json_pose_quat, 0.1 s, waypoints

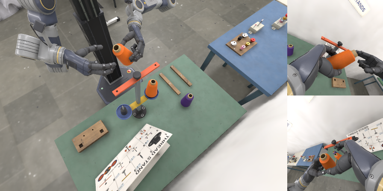R 402 -130 476, 2 94 -35, 99 -7 -14, 80, tips 15 -1 124, 24 94 126, 6 95 125, -10 40 66, -21 39 60. L 396 -43 420, 25 -93 -26, -97 -26 0, 53, tips 15 -13 124, 24 -80 125, 7 -82 126, -10 -43 56, -22 -41 51. Base. Camera 767 -222 900, -33 23 -92, 61 79 -1
{"right": {"position": [0.402, -0.130, 0.476], "rotation": [0.428, -0.627, -0.532, -0.375], "gripper": 0.080, "thumb": [0.015, -0.001, 0.124], "index": [0.024, 0.094, 0.126], "middle": [0.006, 0.095, 0.125], "ring": [-0.010, 0.040, 0.066], "little": [-0.021, 0.039, 0.060]}, "left": {"position": [0.396, -0.043, 0.420], "rotation": [0.371, 0.630, -0.483, 0.482], "gripper": 0.053, "thumb": [0.015, -0.013, 0.124], "index": [0.024, -0.080, 0.125], "middle": [0.007, -0.082, 0.126], "ring": [-0.010, -0.043, 0.056], "little": [-0.022, -0.041, 0.051]}, "base": [0.000, 0.000, 0.000]}

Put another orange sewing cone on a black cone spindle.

{"right": {"position": [0.402, -0.116, 0.471]}, "left": {"gripper": 0.039, "thumb": [0.019, -0.054, 0.112], "index": [0.022, -0.060, 0.122], "middle": [0.005, -0.059, 0.119], "little": [-0.021, -0.040, 0.053]}, "base": [0.001, 0.000, 0.000]}
